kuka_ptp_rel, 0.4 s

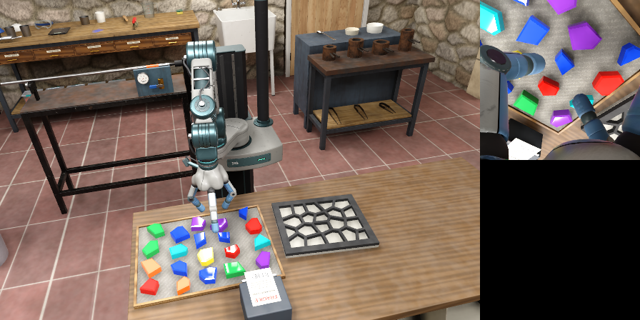R joints 37 -29 2 126 0 53 -94, 482 -143 950, 0 0 -100, 8 100 0, 53, tips 0 -36 157, 123 0 138, 0 36 157, -123 0 138. Torso joints 584. Base. Camera 1409 -202 1729, -82 14 -55, 20 98 -5

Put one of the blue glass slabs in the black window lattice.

PTP_REL {A1 -2.51, A2 0.02, A3 8.14, A4 1.55, A5 0.10, A6 -9.34, A7 2.68}
GRIP(54.7)
SET_index({index_x -0.4, index_y 0.0, index_z 1.0})
SET_ring({ring_x 0.4, ring_y 0.0, ring_z 1.0})
